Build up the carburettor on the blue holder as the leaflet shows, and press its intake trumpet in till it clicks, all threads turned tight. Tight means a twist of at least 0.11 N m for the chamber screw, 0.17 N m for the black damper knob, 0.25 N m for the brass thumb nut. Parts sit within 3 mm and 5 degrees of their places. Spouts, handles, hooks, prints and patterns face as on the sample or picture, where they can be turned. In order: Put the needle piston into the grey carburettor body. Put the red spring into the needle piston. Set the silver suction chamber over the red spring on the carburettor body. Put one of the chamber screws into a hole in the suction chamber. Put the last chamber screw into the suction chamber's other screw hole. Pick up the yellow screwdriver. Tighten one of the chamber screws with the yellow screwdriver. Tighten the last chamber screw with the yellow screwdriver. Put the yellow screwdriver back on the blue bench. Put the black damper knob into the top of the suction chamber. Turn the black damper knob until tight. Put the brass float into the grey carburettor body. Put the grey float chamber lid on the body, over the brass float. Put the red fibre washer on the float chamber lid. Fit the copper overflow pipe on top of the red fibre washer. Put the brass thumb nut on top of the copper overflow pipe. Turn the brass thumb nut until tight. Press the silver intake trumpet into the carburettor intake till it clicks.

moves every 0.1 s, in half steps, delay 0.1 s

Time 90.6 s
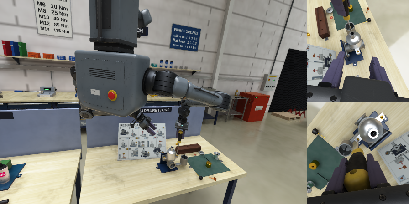C515 R562634500500600500400500504035e592540439 L512617485572569509490523403050e387594502

R499500502500388500500
R499500502500388500500e501486506
R500500500500388500500
R500498500500390500500
R500500500500388500500
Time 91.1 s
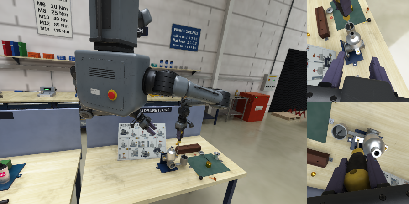C515 R562634500500600500448500414035e592537441 L512617485572569509490523403050e386593502

R500500500500388500500e501482510
R500500500500388500500
R500498500500388500500
R498498499500388500500
R498500499500388500500
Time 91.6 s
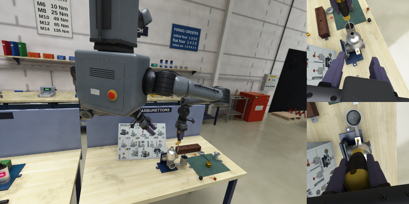C515 R562634500500600500550500414035e592534442 L512617485572569509490523403050e386593502

R500500500500388500500
R500500500500390500500e500484507
R500498500500388500500
R502498501500388500500
R502500501500388500500
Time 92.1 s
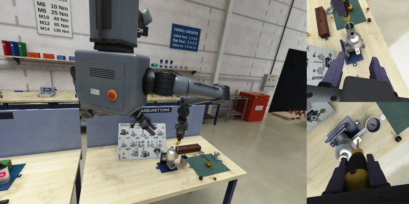C515 R562634500501600500600499503035e593530444 L512617485572569509490523403050e386593502

R501500498500388500500e500480507
R501500498499388502500
R500500500499396502500
R500506500500436500500
R499512502500486500500
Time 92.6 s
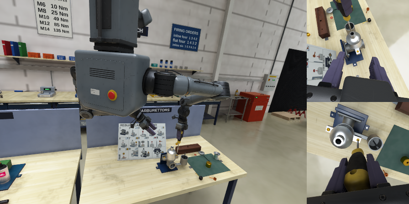C515 R562635500500600500558500581035e592527446 L512617485572569509490523403050e387594502

R500510500500546500500
R498504499500592500500
R500502500502610501500
R500502500502614501500e501514491
R499502502500616500500
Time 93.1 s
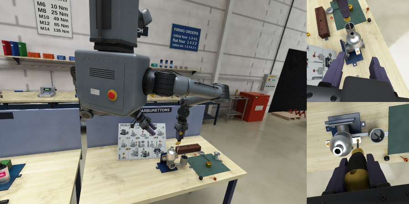C515 R562636500500600500599500517035e592531444 L512617485572569509490523403050e387593502

R499502502500616500500
R500502500501614498500
R500502500503614499500e501512491
R502502501501616498500
R502502501500616500500
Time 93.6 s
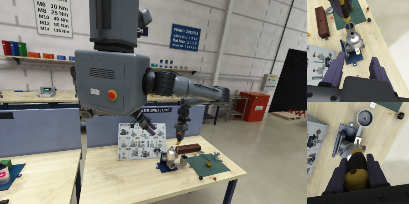C515 R562636500500600499560500420035e592534443 L512617485572569509490523403050e386593502

R502502501501614498500
R503502499501614498500e501510491
R503502499501614498500
R503502499500614500500
R503502499500614500500
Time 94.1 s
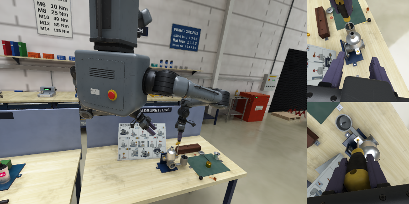C515 R562636501500600500457500410035e592538441 L512617485572569509490523403050e386593502

R501502498500614500500e498508499
R500502500499614497500
R500502500498614499500
R501502498500614500500
R501502498500614500500
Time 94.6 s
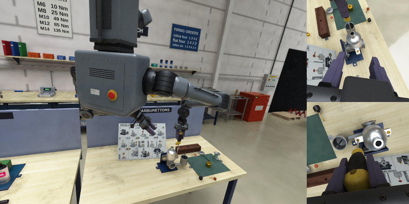C515 R562636501500600500400500497035e592541439 L512617485572569509490523403050e387594502

R501502498500614500500
R501502498500606500500e498506499
R499502497500566500500
hold
hold
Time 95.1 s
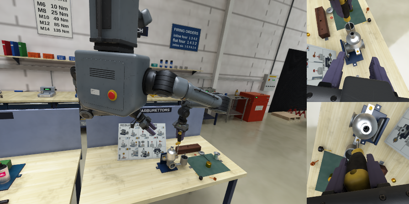C515 R562636500500600500423500564035e591543438 L512617485572569509490523403050e387594502

R500502500
R500500500
R498494499
R498488499500492500500
R500490500497452501500e503478509
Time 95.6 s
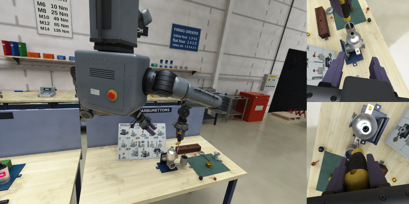C515 R562635500500600500422500562035e592543438 L511617485572569509490523403050e387594502

R501494503500410500500e503472514
R501498503500392500500
R500500500500388500500
R500500500500388500500
R500498500500388500500e502486504
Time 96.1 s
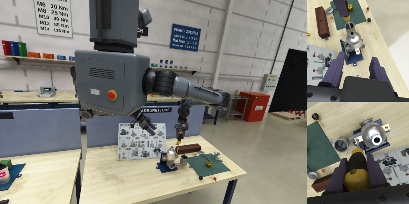C515 R562634501500600500405500470035e592538440 L512617485572569509490523403050e387593502

R500500500500388500500
R499500502500388500500
R500500500500388500500e500486507
R500498500500388500500
R500498500500388500500
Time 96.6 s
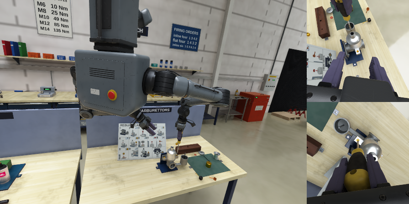C515 R562634501500600500480500402035e592534442 L512617485572569509490523403050e386593502

R498500499500388500500
R498500499500388500500e500486507
R500500500500388500500
R502498501500390500500
R500498500500390500500
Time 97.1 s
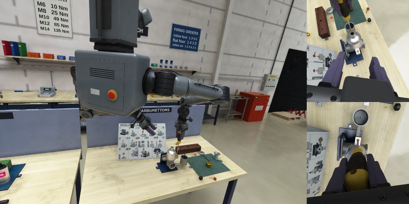C515 R562634501500600500577500436035e592531444 L512617485572569509490523403050e386593502

R500500500500388500500
R500500500500388500500
R501500498500388500500
R501500498499388502500
R500498500499388502500e499482509
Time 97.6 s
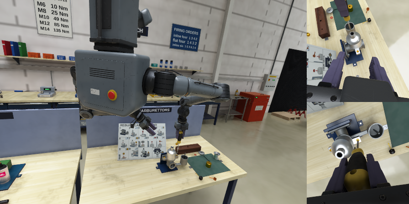C515 R562635500500600500589500546035e592529445 L512617485572569509490523403050e386593502

R500500500500396500500
R500506500500436500500
R500514500500486500500
R500510500500544500500
R500504500500590500500
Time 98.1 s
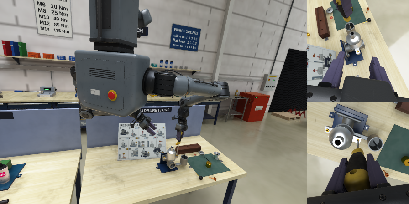C515 R562636500500600500575500566035e592528446 L512617485572569509490523403050e387594502

R500502500502608501500e502514489
R500502500502612501500
R499502502500612500500
R499502502500612500500
R500502500501612498500e500508496
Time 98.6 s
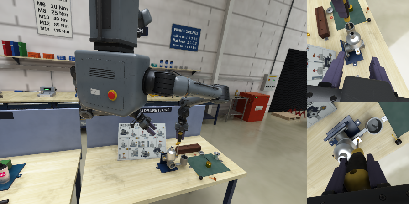C515 R562636500500600499595500467035e592532444 L512617485572569509490523403050e387593502

R500502500501612498500
R502502501500612500500e499508497
R502502501500612500500
R500502500501612498500
R500502500501612498500e501512491
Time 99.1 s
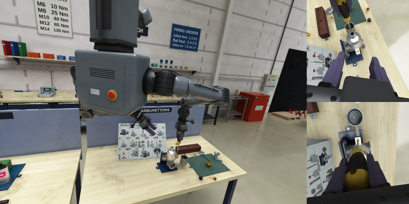C515 R562636501500600500517500401035e592535443 L512617485572569509490523403050e387593502

R503502499500612500500
R503502499500612500500
R500502500501612498500e500512493
R500502500501612498500
R502502501500612500500
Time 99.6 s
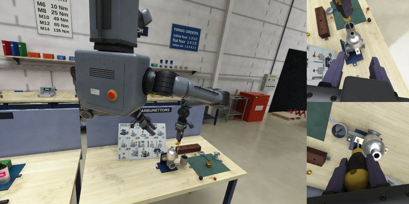C515 R562636501500600500421500438035e592538441 L512617485572569509490523403050e387593502

R503502499500612500500e498512496
R501502498500612500500
R501502498500612500500
R500502500498612499500e498508499
R500502500498604499500
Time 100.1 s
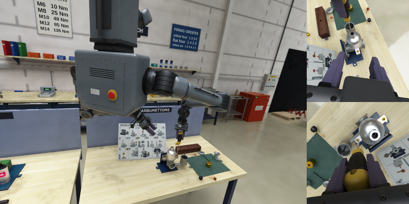C515 R562636501500600500408500540035e592541439 L512617485572569509490523403050e386593502

R498502499500564500500
R499502497500522500500
hold
hold
R498494499
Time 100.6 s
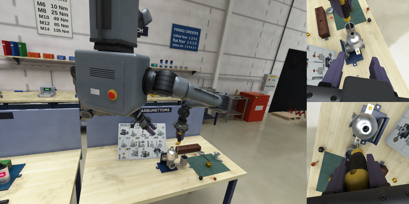C515 R562636501500600500423500564035e591542439 L512617485572569509490523403050e386593502

R500488500500492500500
R500488500500452500500
R502494501500410500500
R500500500500392500500e502486508
R500500500500388500500
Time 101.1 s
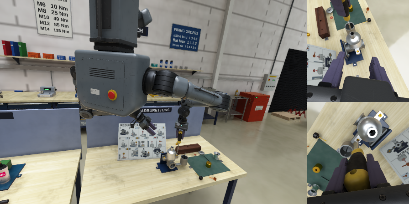C515 R562635500500600500401500513035e592540439 L512617485572569509490523403050e387593502

R499498502500388500500
R500498500500388500500
R499500502500388500500e500486507
R500500500500388500500
R499498502500388500500
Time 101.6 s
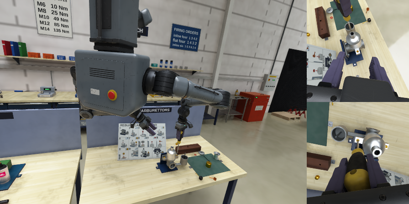C515 R562635501500600500450500413035e592537441 L512617485572569509490523403050e386593502

R500500500500388500500
R500500500500388500500e501486506
R500500500500388500500
R500500500500388500500
R498500499500388500500e501484506
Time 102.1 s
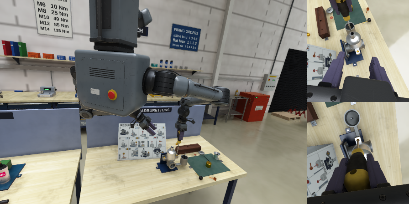C515 R562635500500600500553500415035e592534443 L511617485572569509490523403050e386593502

R500498500500388500500
R500498500500388500500
R500500500500388500500
R500500500500388500500e501482506
R500498500500390500500
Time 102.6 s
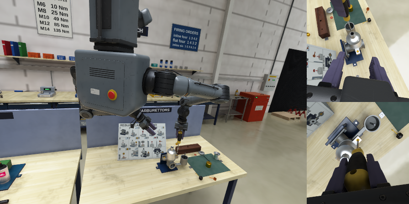C515 R562635500500600500600500495035e592530444 L511617485572569509490523403050e386593502

R501498498500388500500
R500500500499388502500
R502500501499396502500
R502508501500436500500e498492506
R500514500500486500500e497496508
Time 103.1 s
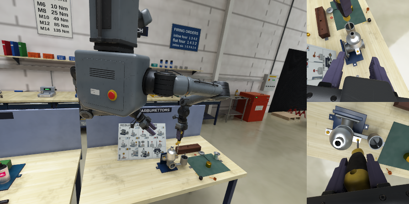C515 R562636500500600500565500576035e592527446 L512617485572569509490523403050e387593502

R500510500500544500500
R500502500500590500500
R498502499503608499500
R498502499503612499500
R500502500500614500500
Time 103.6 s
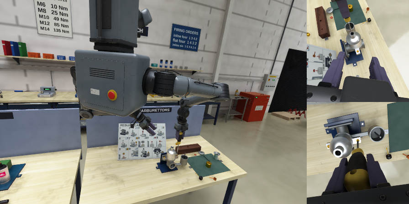C515 R562636500500600500599500510035e592530445 L512617485572569509490523403050e387593502

R501502503500614500500e500510496
R500502500500612500500
R500502500501612498500
R500502500501612498500
R502502501500612500500
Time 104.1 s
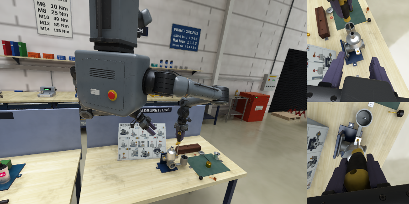C515 R562636501500600500556500417035e592534443 L512617485572569509490523403050e387593502

R502502501500612500500
R500502500501612498500e500512493
R501502498501612498500
R503502499500612500500
R503502499500612500500e500506496
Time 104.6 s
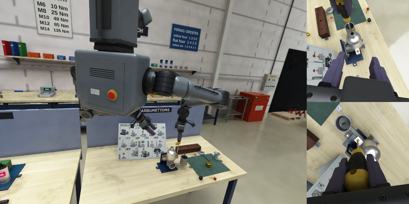C515 R562636501500600500454500411035e592538441 L512617485572569509490523403050e387593502

R501502498500612500500
R501502498500612500500
R500502500498612499500
R500502500498612499500
R501502498500612500500
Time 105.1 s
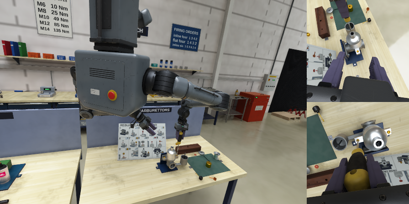C515 R562637501500600500400500497035e592541440 L512617485572569509490523403050e387594502

R501502498500612500500e499508494
R498502499500604500500
R498502499500564500500
R498502499500522500500
hold
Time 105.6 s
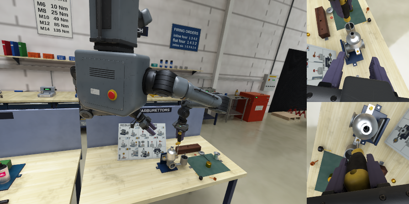C515 R562637500500600500423500564035e591543438 L512617485572569509490523403050e386593502

hold
R500494500
R500488500500490500500
R500488500500450500500
R499494502500410500500
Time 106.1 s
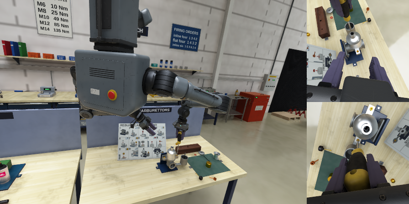C515 R562635500500600500414500551035e592542438 L512617485572569509490523403050e386593502

R500500500500392500500e502484508
R500500500500388500500
R502498501500388500500
R499500502500388500500
R500500500500388500500
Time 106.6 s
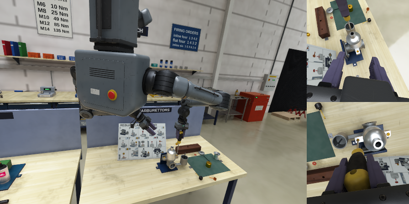C515 R562635501500600500413500450035e592539440 L512617485572569509490523403050e386593502

R500500500500388500500e502484508
R500498500500390500500
R499498502500390500500
R498500499500388500500
R500500500500388500500
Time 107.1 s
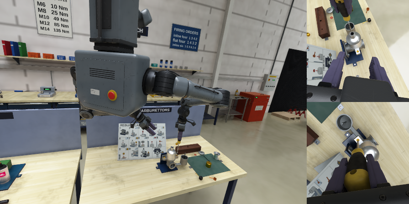C515 R562635501500600500502500400035e592536442 L512617485572569509490523403050e387594502

R500500500500388500500e501484506
R500500500500388500500
R500498500500388500500
R498498499500388500500
R500498500502388501500e501480506
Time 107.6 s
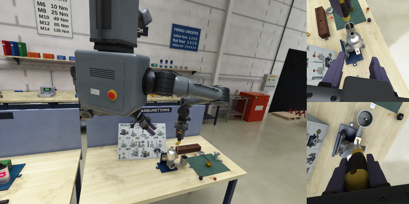C515 R562635501500600500589500454035e592533443 L512617485572569509490523403050e387593502

R501500498500388500500
R503500499500388500500
R500500500500388500500
R500500500500388500500
R500500500500396500500
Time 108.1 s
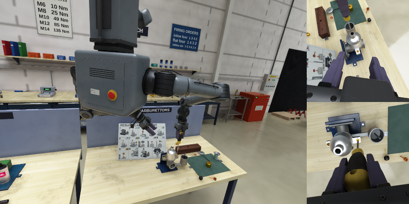C515 R562635500500600500583500556035e592529445 L512617485572569509490523403050e387593502

R500506500500436500500
R500512500500486500500
R500510500500540500500e498506503
R499504502500584500500e500510496
R500502500500602500500
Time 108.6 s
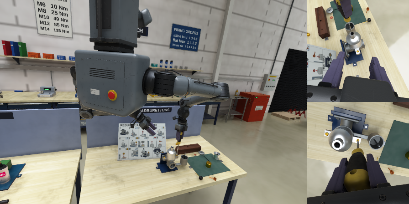C515 R562637500500600500585500552035e592529446 L512617485572569509490523403050e387593502

R500502500502604501500
R500502500502604501500e500508496
R499502502500604500500
R499502502500606500500
R500502500501606498500
